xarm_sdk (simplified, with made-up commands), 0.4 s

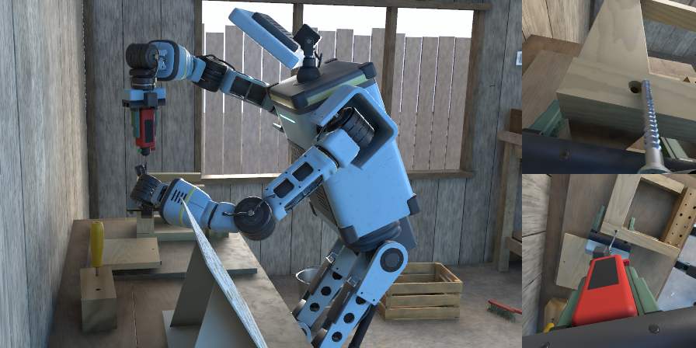R 568 20 1142, -1 -2 -100, -87 -49 2, 42. L 562 -53 898, -3 -87 -49, -100 5 -2, 80. Base. Camera 626 1808 1405, -21 -96 -21, -98 21 2
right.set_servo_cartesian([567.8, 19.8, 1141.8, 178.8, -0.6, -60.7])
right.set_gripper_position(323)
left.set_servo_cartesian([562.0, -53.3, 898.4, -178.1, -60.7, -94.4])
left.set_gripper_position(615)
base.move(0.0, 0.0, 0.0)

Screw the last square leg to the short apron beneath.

right.set_servo_cartesian([567.0, 16.5, 1141.0, 178.8, -0.5, -60.7])
right.set_gripper_position(229)
left.set_servo_cartesian([561.8, -53.3, 898.7, -178.1, -60.7, -94.5])
base.move(-0.1, 0.0, 0.0)
